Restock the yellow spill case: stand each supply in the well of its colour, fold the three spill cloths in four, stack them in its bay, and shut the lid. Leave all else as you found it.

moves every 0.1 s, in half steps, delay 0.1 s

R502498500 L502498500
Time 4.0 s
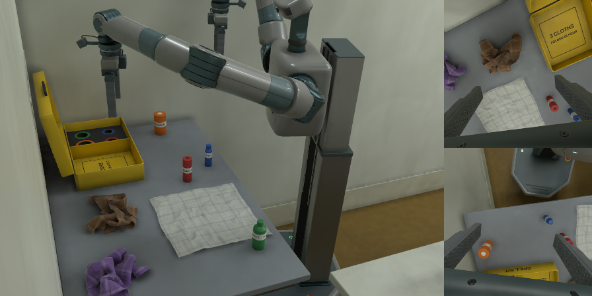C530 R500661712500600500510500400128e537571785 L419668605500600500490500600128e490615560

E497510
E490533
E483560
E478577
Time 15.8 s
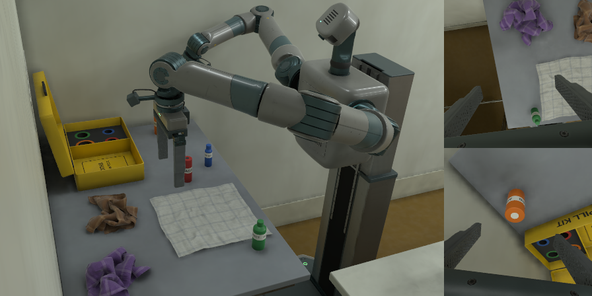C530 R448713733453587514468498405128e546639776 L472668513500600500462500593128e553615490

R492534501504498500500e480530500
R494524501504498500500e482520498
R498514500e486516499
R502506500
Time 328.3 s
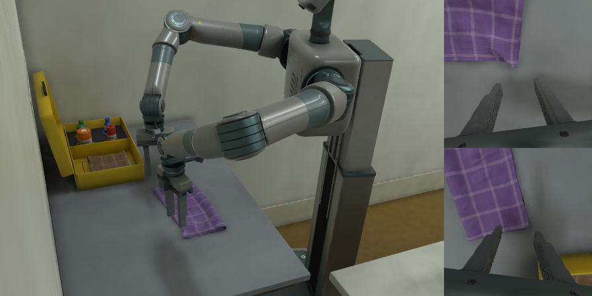C530 R451743625506600498400505492056e464627695 L472739555503600499555498416056e516631496

R537494513496542504500e500500526 L498492498504580506500
R539496513496542504500e500508532 L498494502504580506500
R537494513494544504500e500510530 L498496504504580506500
R537496513494544506500 L500496506502580506500
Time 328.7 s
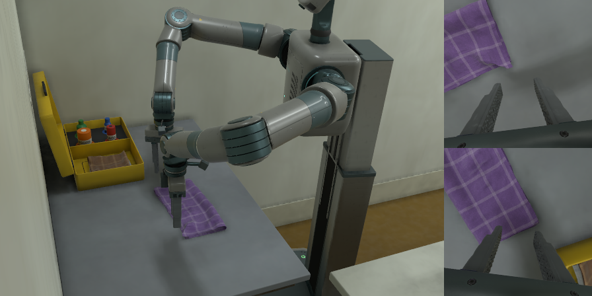C530 R457742626502600494401502516056e464626701 L471739554500600500512500401056e518633494

R537496511494544506500 L500496506502580506500
R537496509496542506500 L500496506502582504500
R536498505496542504500 L500498506502582504500
R536498503496542504500 L500498506504582504500
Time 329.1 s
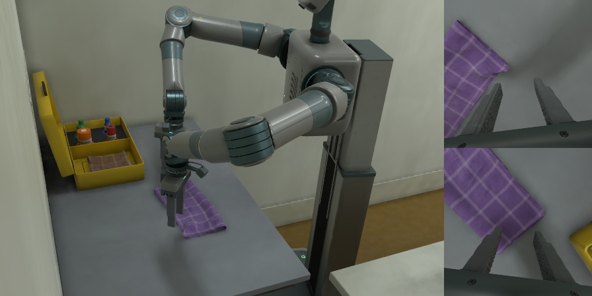C530 R463742628496600491408500540056e464625704 L471738554497600502466501406056e520633493

R534500498494542504500 L500498506504580506500
R539502493496536504500 L499498508504580506500e502498498
R541504487496530504500 L501498510502580506500
R541506481498524504500 L499500516504580504500
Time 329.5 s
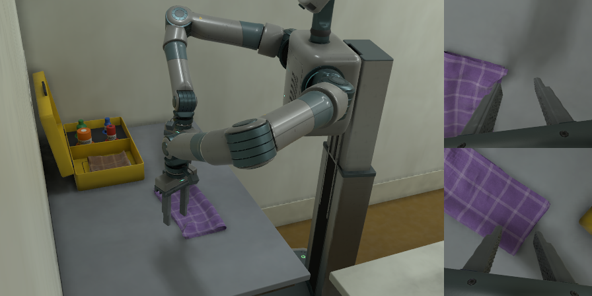C530 R468742628492599490420500560056e464626704 L471739555496600506428501431056e521633492

R540508477498522504500 L498500522506580502500
R538508473498520502500e499518456 L495504536512580503500
R536508469498520502500 L495504546516580501500e477514518
R534510468498518502500 L494508556518578499500
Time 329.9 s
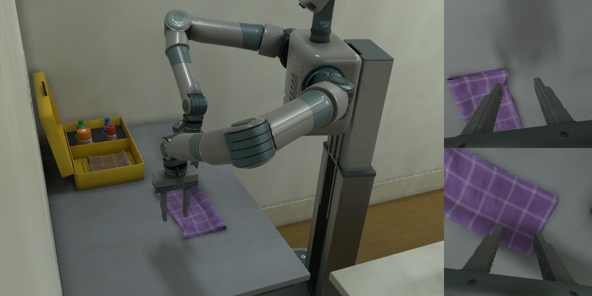C530 R475743624488599490429499571056e463628698 L470739558498599510404501470056e520634492

R534508468498518502500 L494506558518578499500
R534510470498518502500 L494508560518578499500
R534510470498518502500 L493508562518578499500
R534510468498518502500 L495512566516580497500
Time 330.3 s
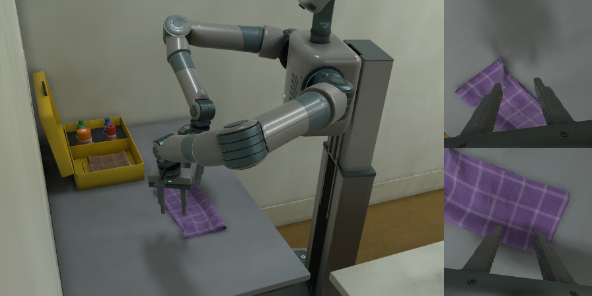C530 R480745618486599490437499578056e463632691 L469740567505598520401502515056e515637496

R534510468498518502500 L497516570516578497500e442534556
R532510468498518504500 L496520576514578495500
R534510468498518504500 L498524578513574493500
R534510468498518504500 L500526580511574491500
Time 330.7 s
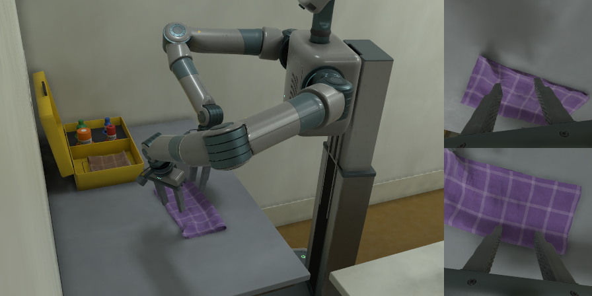C530 R486747613484598491446499584056e464636684 L468743578517596524418501557056e507642504

R534508468498518502500e507524452 L500526578509570491500
R528508474498516502500e507516458 L499522566509560493500
R521506482500512502500e506514466 L500516552506546494500
R515502491 L502508530
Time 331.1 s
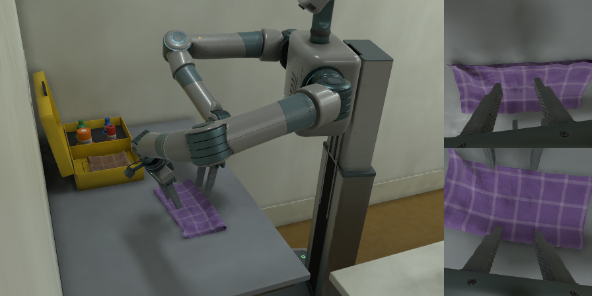C530 R491749607482598491455500589056e465640676 L467748590532593519447501585056e496649518

R508500497 L503502516502512498500
L502498506500504500500
hold
hold
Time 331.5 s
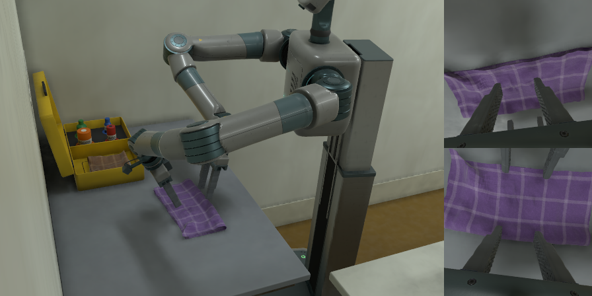C530 R492749606481598492457499590056e465641673 L467749594535592517457500590056e493651523

hold
R500510502 L502510500
R500522500 L502522500
R500538500 L504538498
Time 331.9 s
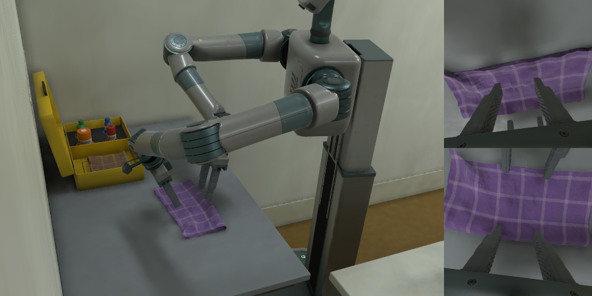C530 R492750606481598492457499590056e465642673 L467750594535592517457500590056e493651523

R500544500 L504544498
R500542500 L504540498
R500532500e502524496 L504532498
R500518502 L502518500
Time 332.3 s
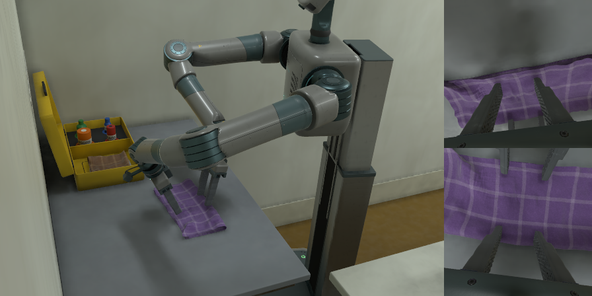C530 R492757605481598492457499590056e465648673 L467757594536592517457500590056e493656524

R502508502
hold
hold
hold
R500502502 L502502502
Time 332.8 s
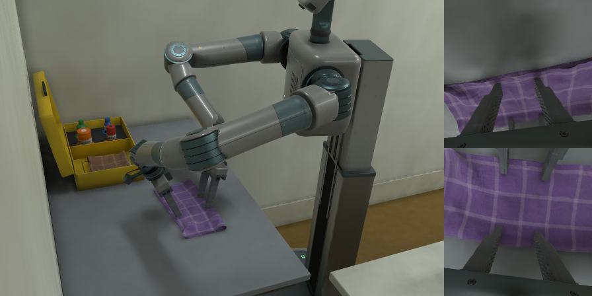C530 R492759605481598492457499590056e466649672 L467758593535592517457500590056e493657524

R500506502 L502504502
R502508502 L502508502
R502510502 L502508502
L502506502
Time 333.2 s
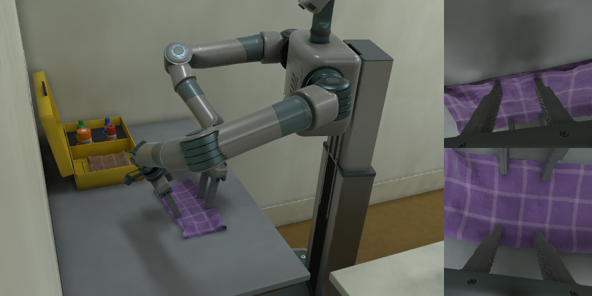C530 R492760605481598492457499590056e466650672 L467759593535592517457500590056e493658525

hold
hold
hold
R500502502500500500493 L502504500500500500493
hold
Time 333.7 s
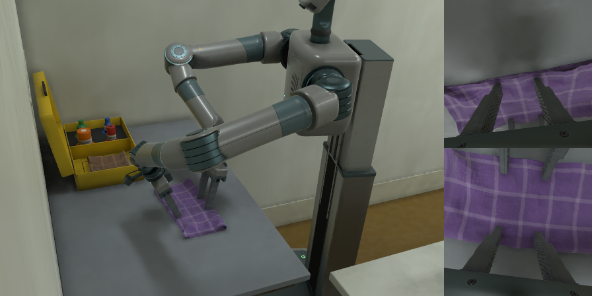C530 R492760605481598492457499590056e466651672 L467760593535592517457500590057e493658525

R500502502500500500493
L502504502500500500493
R502502504500500500493
L502504502500500500493
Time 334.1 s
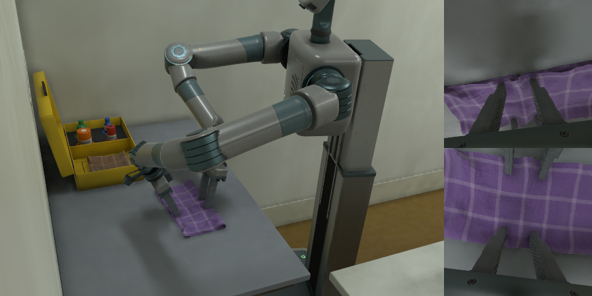C530 R492760605481598491457500590042e466651673 L467760593535592517457500590043e493658525

R502502504500500500493
L504504500500500502493
R500502502502500500493
L504504500500500502493
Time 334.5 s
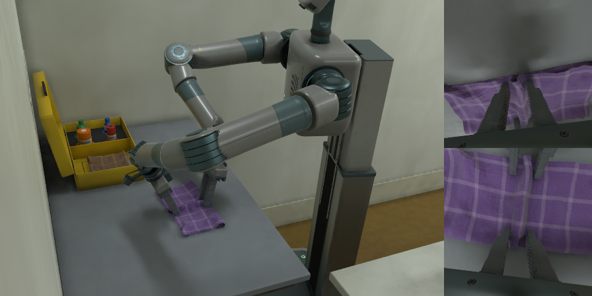C530 R492760605481598491457500590028e466651673 L467760594535592517457500590029e493658525

R502502502500500500493 L504504500500500500500
L502504500500500500493
R502502502500500500495
L502504502500500500494
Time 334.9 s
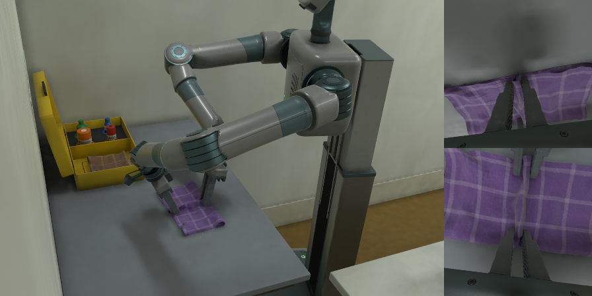C530 R492760605481598491457500590015e466651673 L467760593535592517457499590016e493658525

R502502502500500500497
L504504500500500500496
R500502502500502500497
L504504500
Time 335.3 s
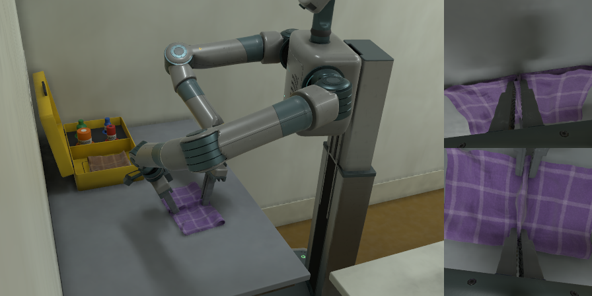C530 R492760605481598491457500590004e466651673 L467760594535592517457499590010e493658525

R502502502
R502502502500500500504 L504504500500500500497
L504504500500500500497
L504504500498500500497
hold
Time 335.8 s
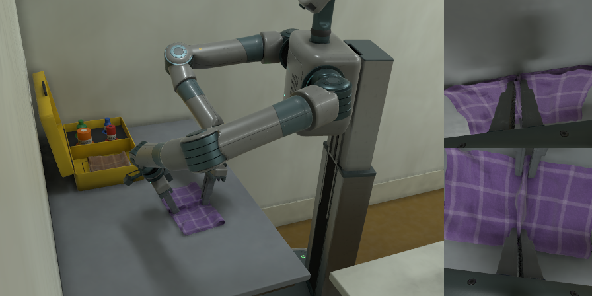C530 R492760605481598492457500590004e466651673 L467760594535592517457499590010e493658524

L504504500498500500497
hold
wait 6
R502480502 L504482500e498486500
R502456502 L504458500e498474496
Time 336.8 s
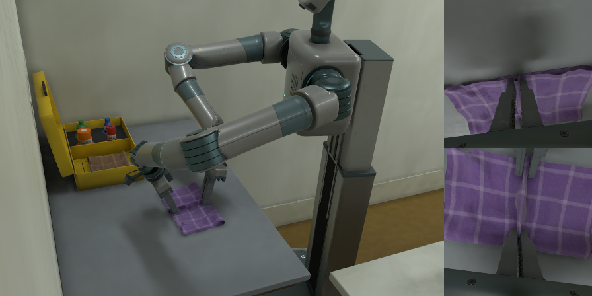C530 R492760605482598492457500590004e466651673 L467760594535592517457500590009e493658525

R502426502 L502428500500500500497e501454488
R504406502 L502406502e501448488
R504396502 L502396502e503440486
R502394502 L502392502e503440488
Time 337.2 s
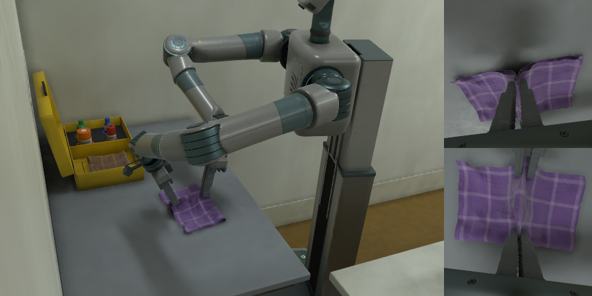C530 R492749605481598491457500590004e465643674 L467749593535592517457500590009e493652523

R500394502 L500394502e503442490
R498398506 L498396506
R493404512500494500500 L495404508500494498500
R487418519500486500500e505432542 L493416510500488498500
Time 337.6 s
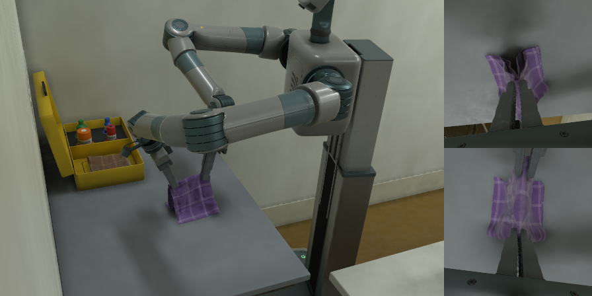C530 R491732606481598492457500590004e465629676 L467731594535592517457500590009e494641520

R482436527500476500500 L493436508500478500500
R478452530500468500500 L494452506500468500500e513474483
R476464532500464500500 L496464504500462500500e518476477
R474470532500460500500 L496470506500460498500
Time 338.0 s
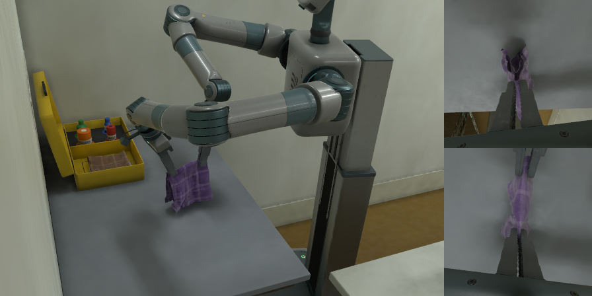C530 R488721610483598489445500584004e466619684 L466721594532592521445500584009e496635518

R471474534500460500500 L496472506500460498500
R469474536500460500500 L495474508500460500500
R465474536500460500500 L495474510500460500500
R465474536500460500500e507480569 L495474512500460500500
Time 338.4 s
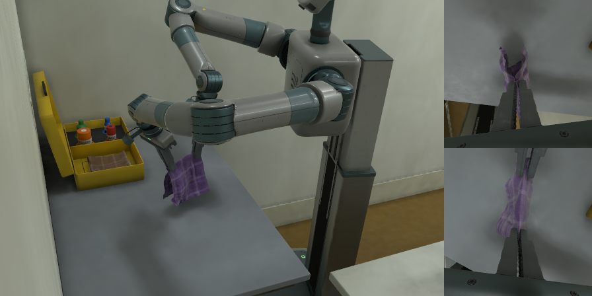C530 R483717615486598486428499569004e466615695 L465717595527592528428500569007e499631514

R465474534500460500500 L495474512500460500500
R465474534500460500500 L495474514500460500497
R463474533500460500500 L495474514500460500500
R461474533500460500500 L495474516500460500500e513478489
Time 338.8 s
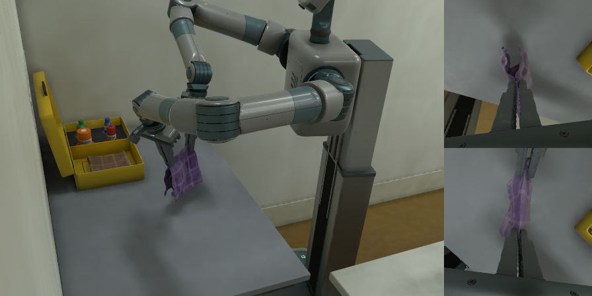C530 R477713620489598483414500551004e467612706 L464713597520592534414500550003e502628511

R459474533500460500500 L497474518500460500500e511474493
R460476531500460500500 L497476520500460500500e508472497
R460476531500460502500 L495476520500460500497e506472500
R458478531500458502500 L495478520500460500500
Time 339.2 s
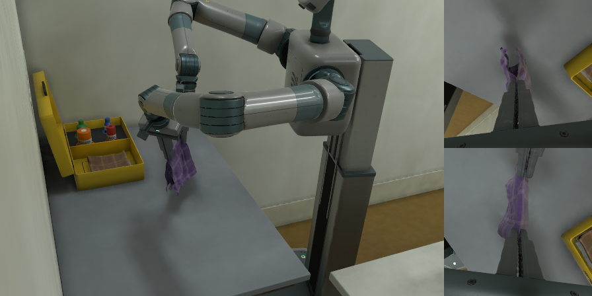C530 R470709626494598481405500530004e469611716 L463709600512592537404500529003e504624509

R456478531500458502500 L492476524500460500500
R454478529500458500500 L492478525500460500504
R452480529500460500500 L490478527500460500500
R450482530500460500500 L488480531500462502500
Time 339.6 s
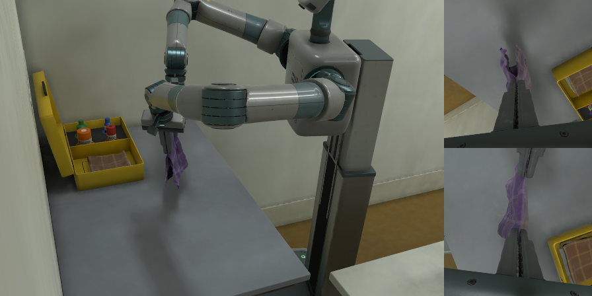C530 R462706630498598480400499507004e470613724 L461705603503592539400500507003e505619510

R443480536500464504500e508510535 L477478538500466506500
R437480546497470510500 L464478548499470510500
R426480555497478516500 L448480554497476514500
R421484560497482518500 L437482564497482516500e461466573
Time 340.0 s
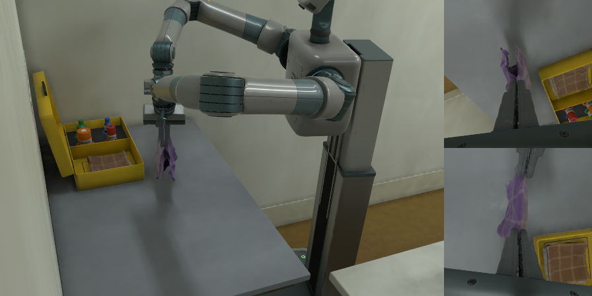C530 R452703636500598479401497487004e472615730 L456702610492592538401497487003e504613514

R415488564497486518500 L429488567495486516500
R415492566497488518500 L425490567495488518500
R413494564497488516500 L425494567495488518500
R415494564497490516500 L427494565497488518500
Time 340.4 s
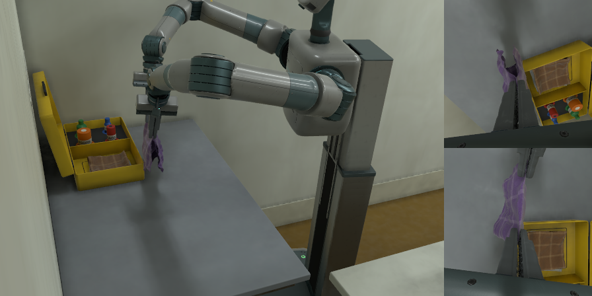C530 R438701647492597476403487479004e474617739 L444700620482592534403488479003e497608526

R413494562497490518500 L427494565497488518500
R415494562495490518500e513520535 L425494565497488518500
R413494562495488518500e512520531 L425496565497488518500
R413494562495488518500 L423496563495488518500
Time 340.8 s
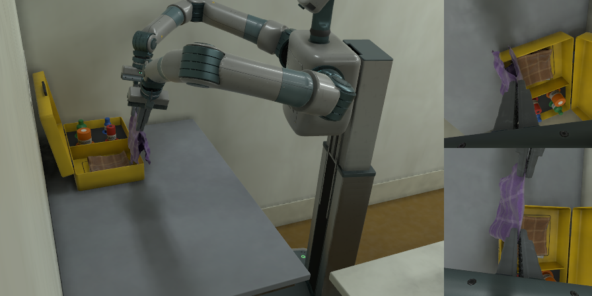C530 R424701657486595473406478473004e477621746 L432700631471591531406479473003e491606540

R410496556497488520500 L422498558495488518500
R404498547497488520500 L418500550495488520500e473510590
R401502535495490520500 L411504538495490520500e476518582
R400504523495494520500 L406506523494494522500
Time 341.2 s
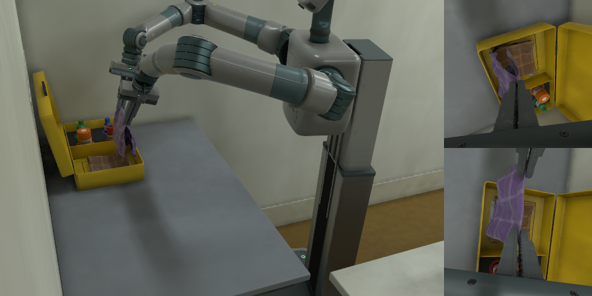C530 R408701666479593469411469467004e479624750 L418700641460588526410469468003e486607555

R399508509495498520500 L401510509495496520500
R406510499495500520500 L406512495495498520500
R432508495 L432510491
R464502495497500510500 L465504491497500510500
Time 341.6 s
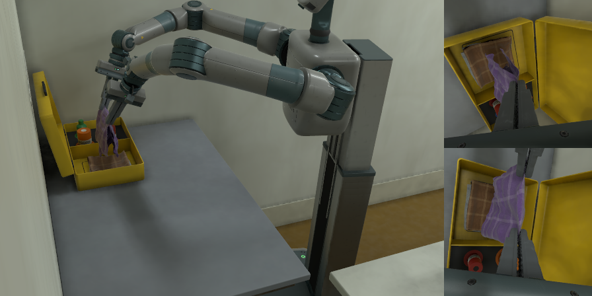C530 R391702668470589466415459467004e476629748 L402702644451584522415459467003e483611565

hold
hold
hold
hold
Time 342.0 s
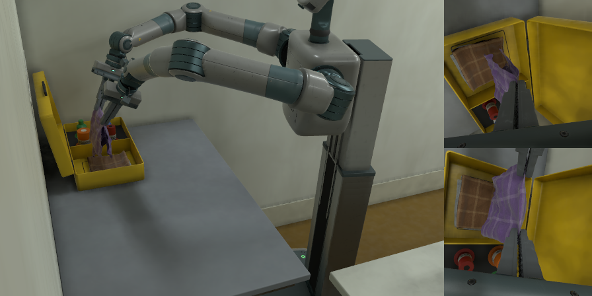C530 R389703668468588465416456467004e475631746 L399702643449583522416456468003e482613566

hold
hold
R471504490498500506500 L471504488498500506500
R439510482495500512500 L441510480495500512500
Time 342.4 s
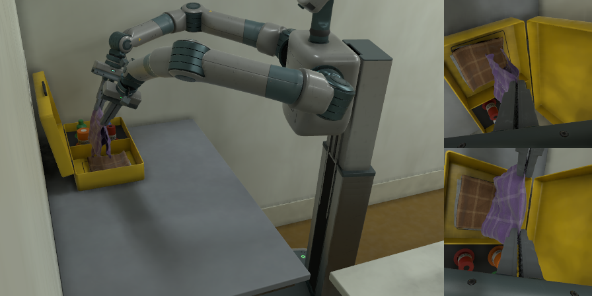C530 R388703668468588465416456467004e475631746 L399702643449583522416457468003e482613566

R414518474493500518500e470536444 L416518472493500518500
R408528471493502520500 L408528469493500520500
R422544476495502518500 L422546474493500516500
R445562484 L445562480e485568535
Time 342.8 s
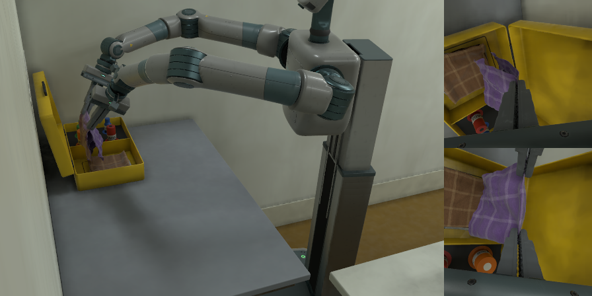C530 R375707664461584461420449469004e472636739 L386706639442579519420449469003e480619569

R469564490 L469564488498498506500e490562527
R486554495 L486556493
R496532498 L496534496
L502516496500500502500
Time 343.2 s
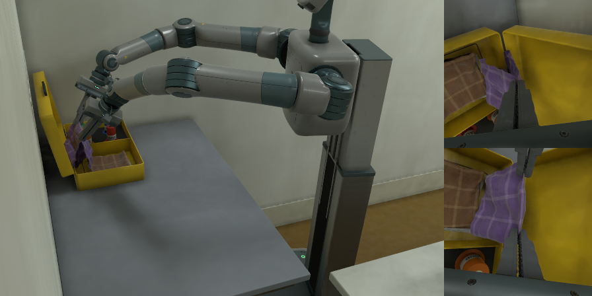C530 R369717662458582461422446470004e469643733 L380716638440578517421446470003e478628573

R502502498500500502500
hold
hold
hold
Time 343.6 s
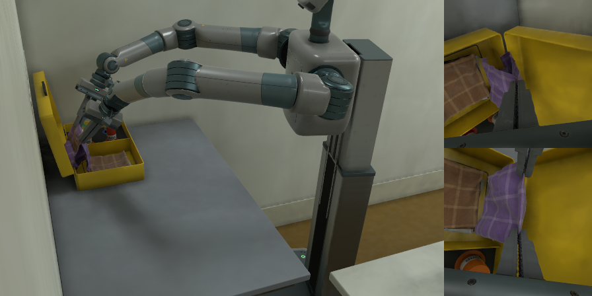C530 R369718662458582460422445470004e469645733 L380718638439578518422446470003e478629573

hold
hold
hold
hold
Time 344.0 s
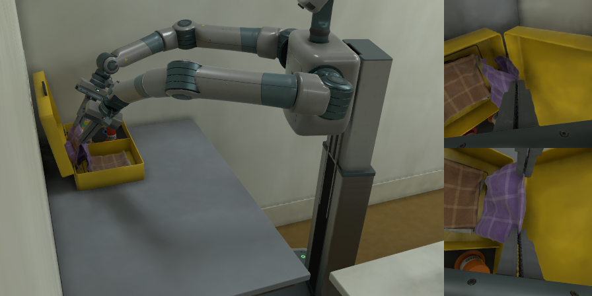C530 R369718662458582460422445470004e469645733 L379718638439578518422446470003e478629573

hold
hold
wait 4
R504510496 L504510494e498524498
R508522495 L509524493e497542490
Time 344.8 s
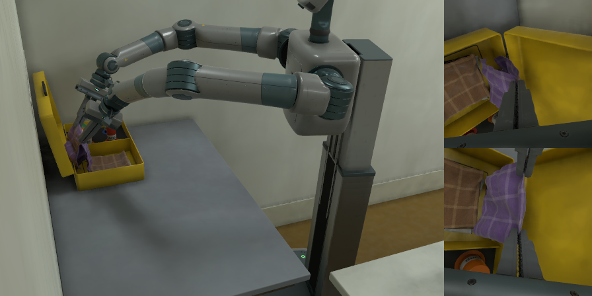C530 R369718662458582460422445470004e469645733 L379718638439578518422446470003e478629573

R520536497502500496500 L520536495502500496500e495548488
R534538506505500490500 L534536504505500490500
R547536515507500482500 L547534513507500482500
R555530520510500479500 L555530518510500479500
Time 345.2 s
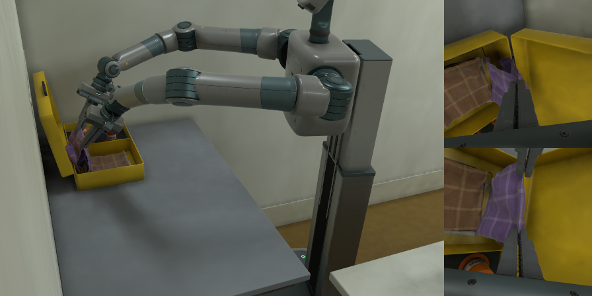C530 R371723662459583461421447470004e469647733 L381723637441579518421447469003e478634571

R559530520510500477500 L557530518510500477500
R557530520512500477500 L557532518510500477500
R553536520512500477500 L553534518510500477500
R551538518510500477500 L551538518508500476500
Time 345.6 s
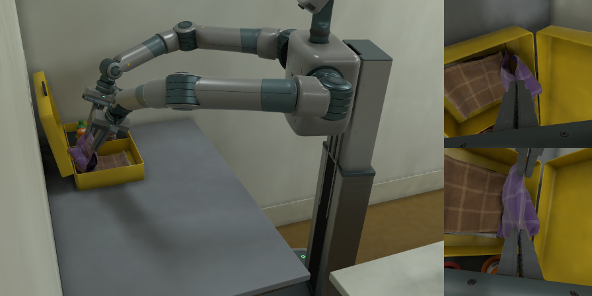C530 R379729666470589465415458467004e470647734 L390728641451584523415459467003e478637569

R549542518510500477500 L549540516508500476500
R547542517510500479500 L547544515508500478500
R545544517510500479500 L547544515509500481500
R543544515509500481500 L547546515509500481500
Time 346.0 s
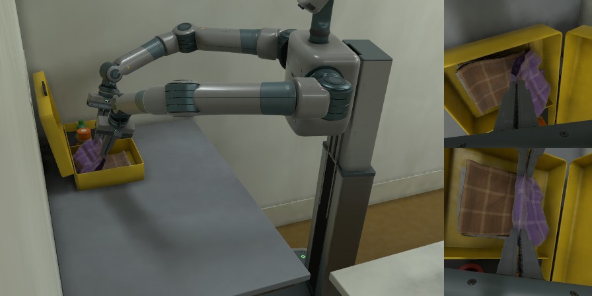C530 R387736669482594470411472465004e469649733 L397735644462589527410472465003e478643568

R545546515510500479500 L545544513510500479500
R545546515510500479500 L545546513508500478500
R545544515510500479500 L543546513508500478500
R545544517509500481500 L545544517508500478500
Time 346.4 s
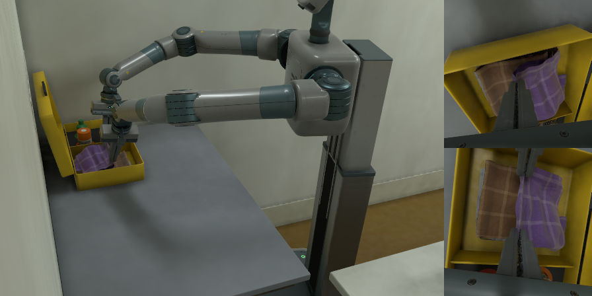C530 R394744671493597475408484464004e469652731 L404743646473591531408485464003e478650568

R547542517507500480500 L547542515507500480500
R547540517507500482500e496520478 L547540515507500482500
R539532515 L543534513
R533522510 L533524508
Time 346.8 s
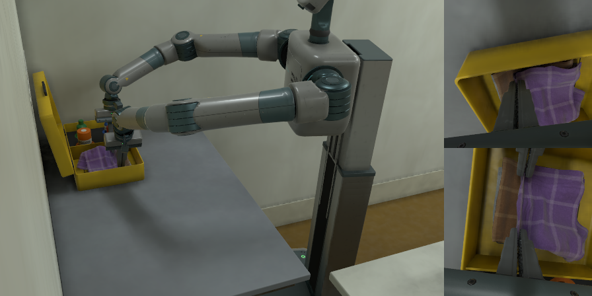C530 R401751674504598479407496464004e468656729 L412751650484592535407497464003e479657569

R522512508502500498500
L512504501
hold
hold
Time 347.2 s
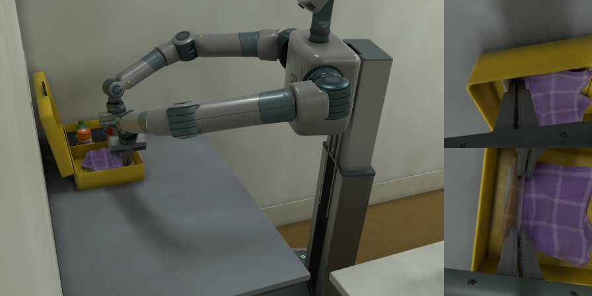C530 R405755676507598480407499464004e469656730 L415754651485592536407499464003e479658569

R502498498
hold
R496488496 L498490496
R484472493 L487474491
R469452486 L471454484
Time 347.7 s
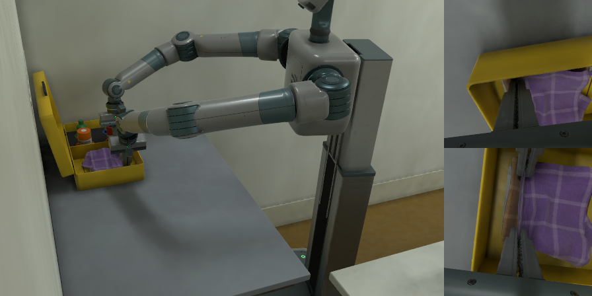C530 R405754676507598481407499464004e469656730 L415753651485592536407500464003e479658569

R457436481 L457436479
R450424476 L448426476
R446418476 L446420474
R446416476 L448418474
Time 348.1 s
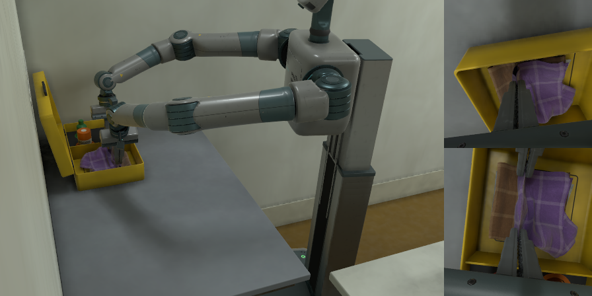C530 R397744673507598480407499464004e467653724 L408744648486592536407500464003e479655569

R450416476 L450414476
R453412479 L454414477
R457410481 L457410479
R467406482 L465406479
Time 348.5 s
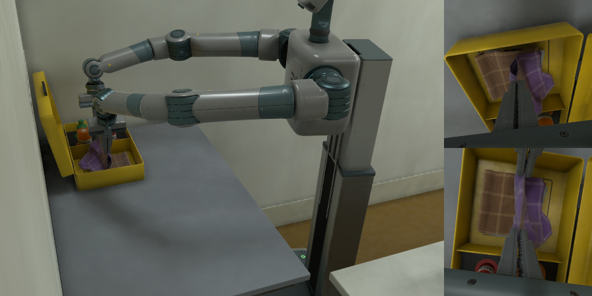C530 R388731669507598480407500464004e464649711 L399730644486592536407500464003e478650572

R479402484 L479404482
R497400488 L493400485
R513398493 L509400491
R526398496 L521398491
